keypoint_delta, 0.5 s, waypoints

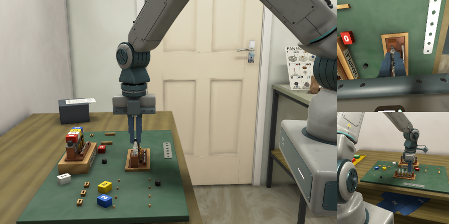R -91 288 837, 0 100 -1, 100 0 5, 6. Base. Camera 354, 0 25 97, 100 0 0

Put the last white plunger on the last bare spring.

R500500500482500498520500501 B500500500
